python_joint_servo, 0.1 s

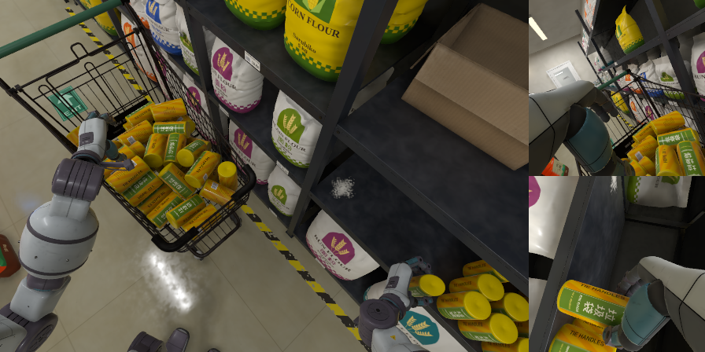R joints 70 73 -100 101 -21 -61 51, 631 -625 826, 31 -85 -42, 94 34 1, 50, tips 22 22 153, 30 93 154, 6 92 154. L joints 14 11 0 133 -32 -82 45, 580 375 986, 38 27 -88, -58 -67 -46, 90, tips 21 -3 153, 30 -113 154, 6 -113 154. Torso joints 527. Base. Camera 349 -226 1675, 42 19 -89, 44 -90 2
right.servo_j([1.223, 1.273, -1.740, 1.765, -0.372, -1.060, 0.896])
right.gripper.move(0.050)
right.move_thumb(0.022, 0.022, 0.153)
right.move_index(0.030, 0.093, 0.154)
right.move_middle(0.006, 0.092, 0.154)
left.servo_j([0.243, 0.200, 0.000, 2.320, -0.560, -1.437, 0.782])
left.gripper.move(0.090)
left.move_thumb(0.021, -0.003, 0.153)
left.move_index(0.030, -0.113, 0.154)
left.move_middle(0.006, -0.113, 0.154)
torso.move(0.527)
base.move(0.000, 0.000, 0.000)

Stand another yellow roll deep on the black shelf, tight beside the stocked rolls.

right.servo_j([1.256, 1.203, -1.723, 1.589, -0.333, -0.948, 0.885])
right.gripper.move(0.035)
right.move_thumb(0.024, 0.045, 0.149)
right.move_index(0.030, 0.078, 0.151)
right.move_middle(0.007, 0.085, 0.153)
left.servo_j([0.199, 0.211, -0.021, 2.278, -0.603, -1.559, 1.040])
left.move_index(0.030, -0.114, 0.154)
left.move_middle(0.006, -0.114, 0.154)
